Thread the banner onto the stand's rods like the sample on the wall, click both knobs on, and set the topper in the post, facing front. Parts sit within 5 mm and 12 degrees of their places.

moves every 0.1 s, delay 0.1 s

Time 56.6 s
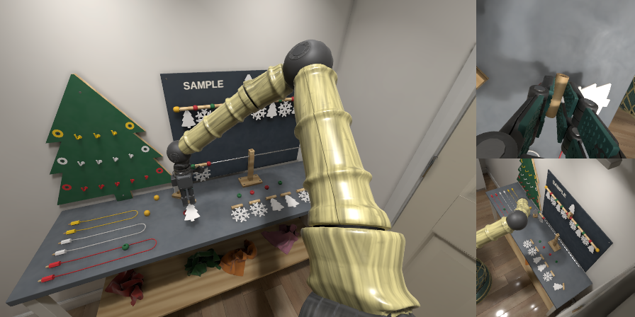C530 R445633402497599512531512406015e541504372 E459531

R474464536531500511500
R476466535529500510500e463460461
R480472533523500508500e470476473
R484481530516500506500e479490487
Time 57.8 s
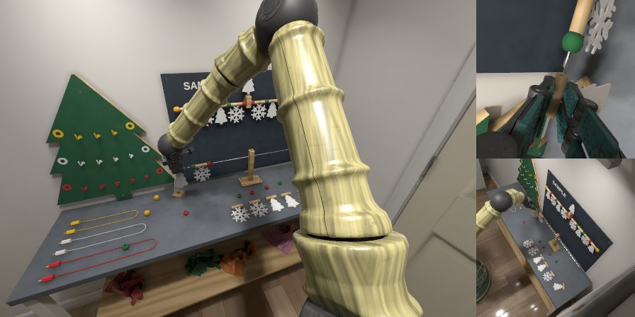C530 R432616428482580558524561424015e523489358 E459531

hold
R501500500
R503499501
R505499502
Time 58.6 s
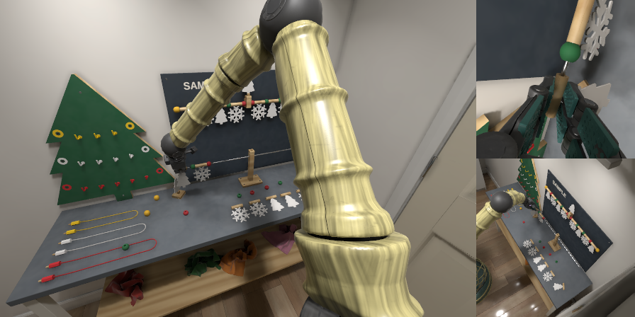C530 R435616429482580558524561424015e525489358 E459531

R504500501
R504500501
R505500501
R504500501
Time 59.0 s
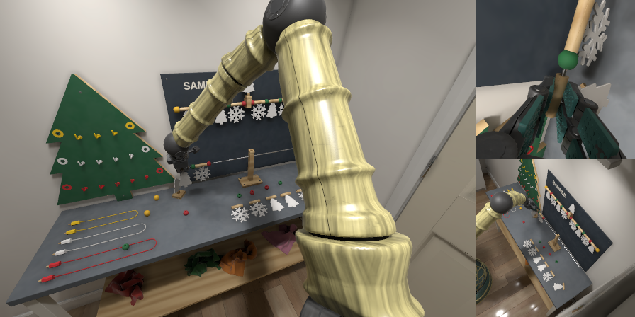C530 R437616430482580558524561424015e527489358 E459531

hold
R500500500499500499500
hold
R500499499500500500500
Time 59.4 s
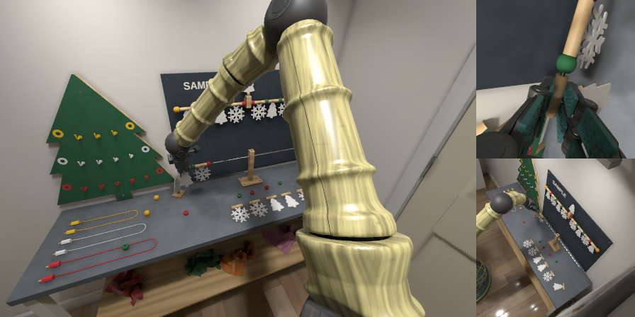C530 R438616430482580557525560424015e527489358 E459531

hold
R502500501
R506500502e507502502
R511500504e512502502
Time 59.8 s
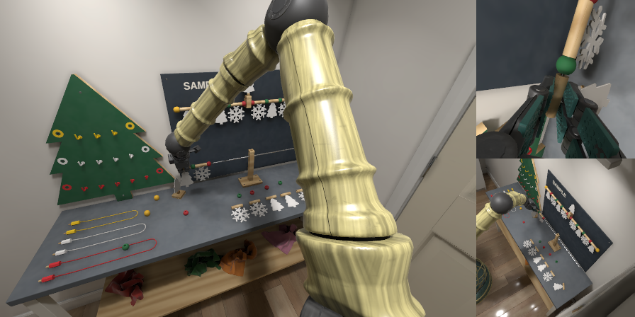C530 R439616431482580557525560424015e528489359 E459531

R517500505e515500502
R521499507e518499501
R524499508e521500501
R524500508e520501501
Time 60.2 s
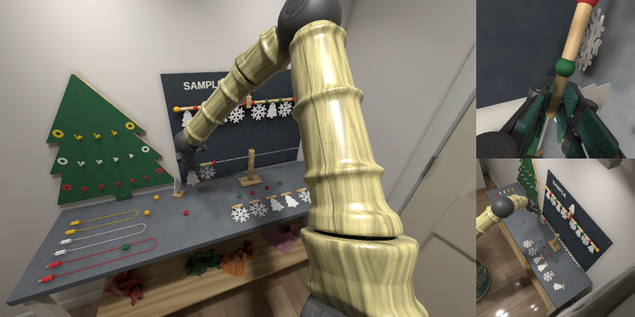C530 R448616434482580557525560424015e536489359 E459531

R520500506e516500500
R513499504e511500500
R508499502500500499512
R504500501
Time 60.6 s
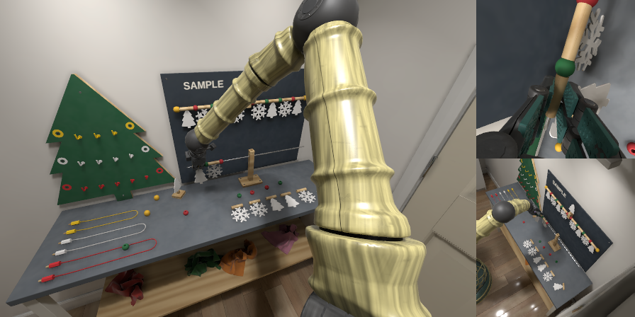C530 R454616436482580557525560424015e542489359 E459531

hold
hold
hold
hold
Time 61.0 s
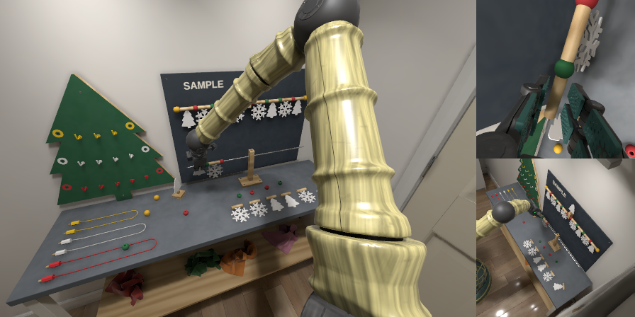C530 R455616436482580557525560424027e542489359 E459531

hold
R500496497
R500493493500500499513
R496492485499502497500
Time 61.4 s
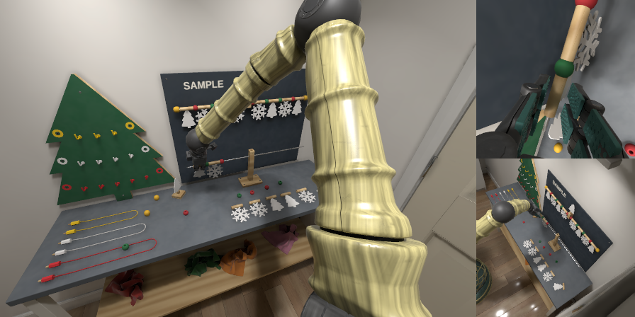C530 R455615434483580557525560424027e542488358 E459531

R490494476497504494500
R481500468496506490500e462490488
R474507462495508487500e449495490
R469513458494509484500e438501491
